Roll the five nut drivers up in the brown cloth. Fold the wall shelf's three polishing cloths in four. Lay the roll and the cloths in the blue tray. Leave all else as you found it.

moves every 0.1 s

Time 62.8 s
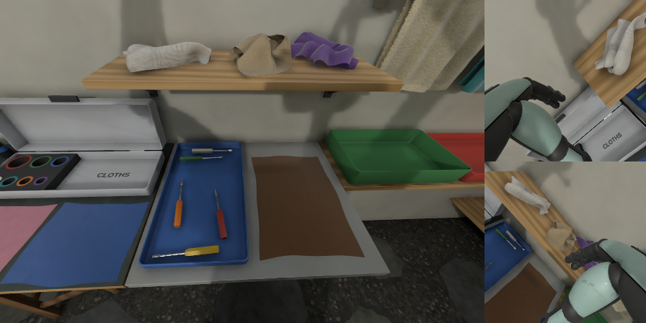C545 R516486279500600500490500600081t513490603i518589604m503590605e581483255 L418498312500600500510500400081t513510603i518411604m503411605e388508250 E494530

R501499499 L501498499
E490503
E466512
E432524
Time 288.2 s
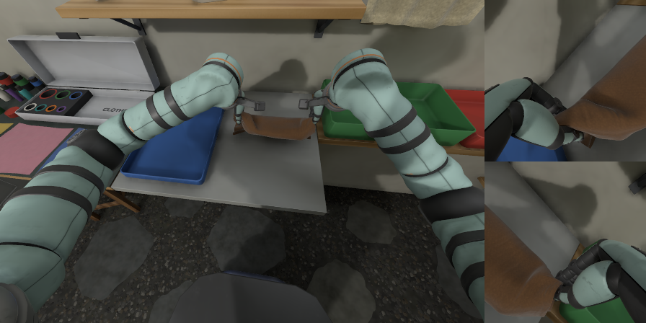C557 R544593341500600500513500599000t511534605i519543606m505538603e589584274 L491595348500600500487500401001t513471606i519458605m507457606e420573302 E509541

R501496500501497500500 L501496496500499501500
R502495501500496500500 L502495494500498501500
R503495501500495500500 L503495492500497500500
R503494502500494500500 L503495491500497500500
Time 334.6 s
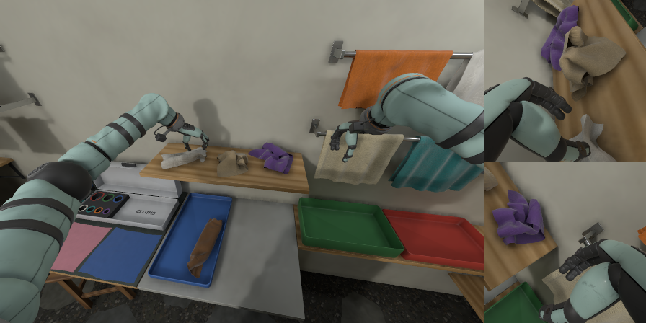C536 R566573355500600500492500600044t513511605i517568605m504567605e614552277 L454595394494597523404500472041t513488605i517433605m504434605e407565313 E509536

L509517501503507501500
L506512499502505501500
L503505499
hold
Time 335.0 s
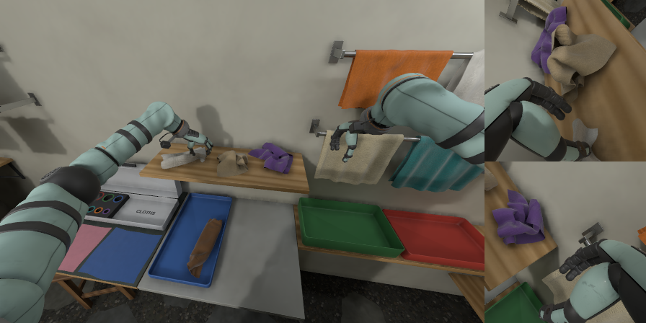C536 R566573354500600500492500600044t513511605i517568605m504567605e614552277 L456600395494596526402500478041t513488605i517433605m504434605e410568314 E509536

L500498498
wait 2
L500500499
L500503500
L500506500
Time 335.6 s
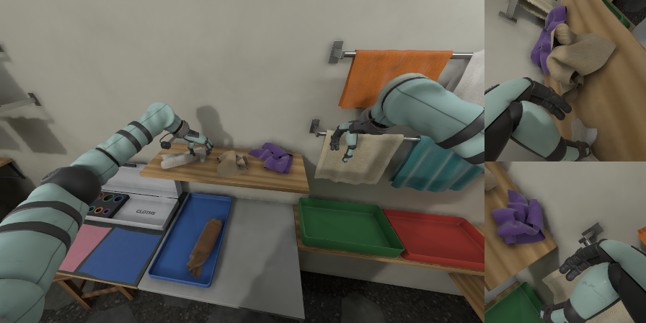C536 R566573355500600500492500600044t513511605i517568605m504567605e614552277 L456601395494597526402500478041t513488605i517433605m504434605e410569314 E509536

L501508501500501499500
L501509501
L500510502
L500510502
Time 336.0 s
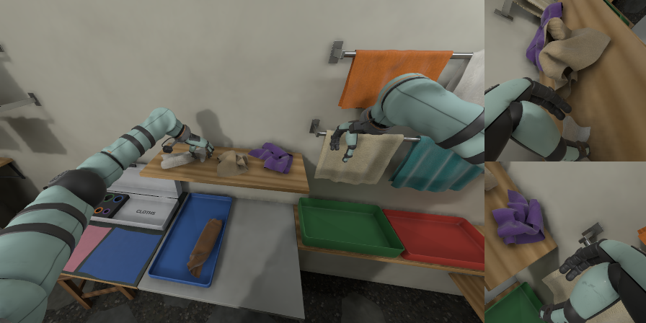C536 R566573355500600500492500600044t513511605i517568605m504567605e614552277 L456606397495597525402501479041t513488605i517433605m504434605e412571315 E509536

L500509501
L500506501
L500503500
L501501499
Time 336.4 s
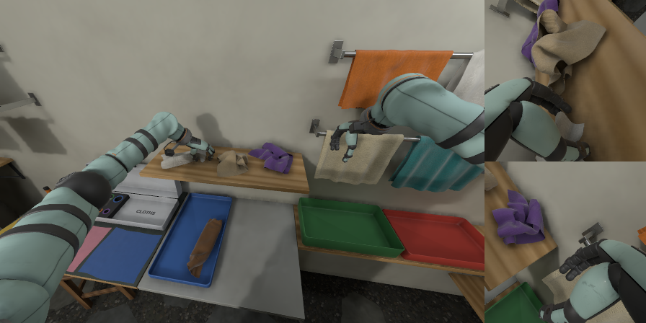C536 R566573355500600500492500600044t513511605i517568605m504567605e614552277 L457609398495597526402501479041t513488605i517434605m504434605e413573315 E509536

Li501500500
Li501499500
hold
Lt500497500i501502501m500503500
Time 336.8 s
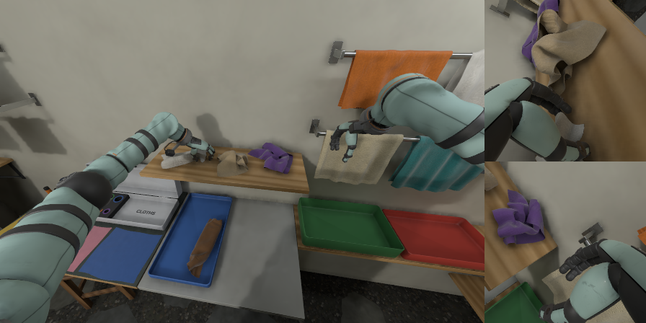C536 R566573355500600500492500600044t513511605i517568605m504567605e614552277 L457609398495597526402501479041t513488605i517435605m504434605e414573315 E509536

L499500498t500495500i501504501m500505500
L499500498i500505500m500505500
Lt500495500i500506500m500505500
L499500498t500495500i500507500m500505500
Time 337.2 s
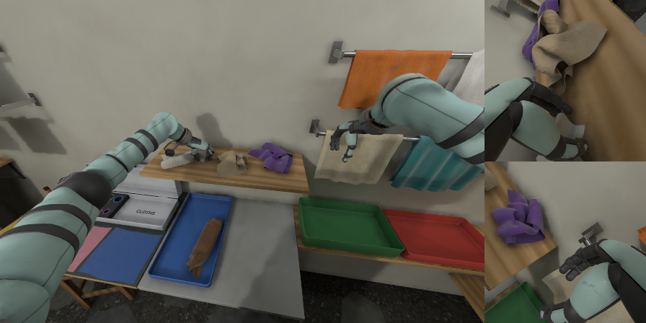C536 R566573355499600500492500600044t513511605i517568605m504567605e614552277 L457609398496597526402501479032t513483605i517437606m504439605e413573315 E509536

Lt500495500m500505500
Lt500495500i501508500m500505500
Lt500495500i501508499m500505500
Lt500495500i500509499m500505500
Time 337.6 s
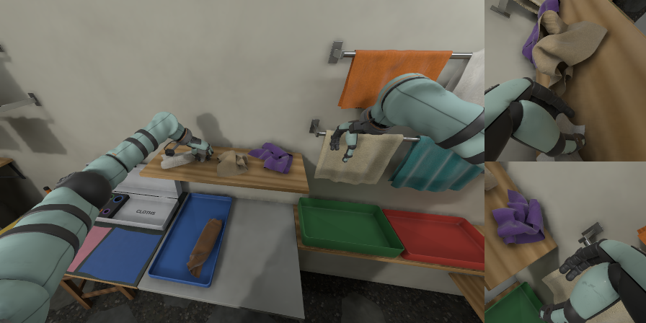C536 R566573355499600500492500600044t513511605i517568605m504567605e614552277 L457609398495597526402501479020t513477605i518443606m504445605e413573315 E509536

L499500498t500495500i500508500m500505500
Lt500495500i500506500m500506500
Lt500495500i500507500m500506500
Lt500494500i500508499m500506500
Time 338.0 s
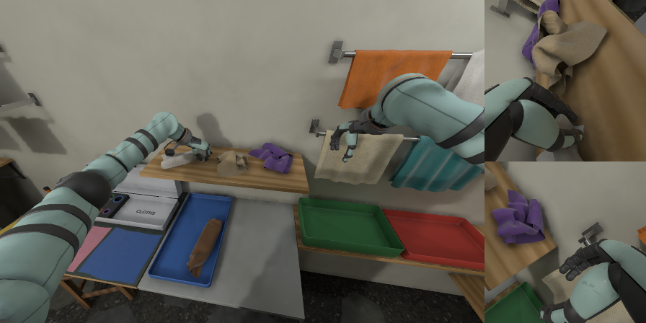C536 R566573355499600500492500600044t513511605i517568605m504567605e614552277 L457609398495597526402501479009t513472605i518450606m504451606e413573315 E509536

Lt500494500i500508499m500506500
Lt500494500i500508499m500506500
L499499498t500494499i500507498m500506499
Lt500493499m500505499
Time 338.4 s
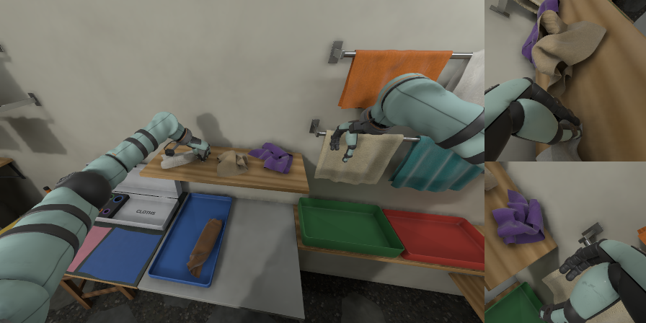C536 R566573355500600500492500600044t513511605i517568605m504567605e614552277 L457609398495597526402501479000t513468606i518457606m504458606e413573315 E509536

L499499499t500490497i499506498m500504498
Lt502478492i498512495m501508496
L500499498t503473488i498516492m501509494
Lt502481493i498511495m500507496
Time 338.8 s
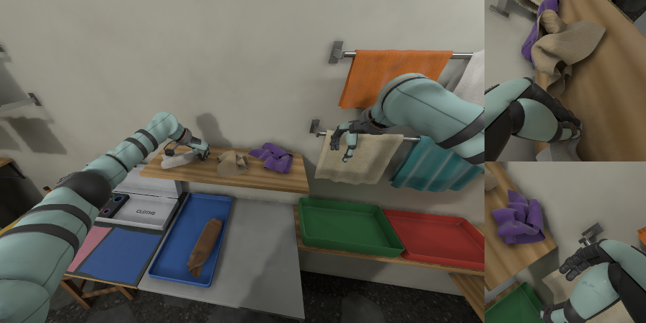C536 R566573355500600500492500600044t513511605i517568605m504567605e614552277 L457609398495597526402501479000t513467606i518458605m505459606e413573315 E509536

hold
L500499499
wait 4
L500500499
hold
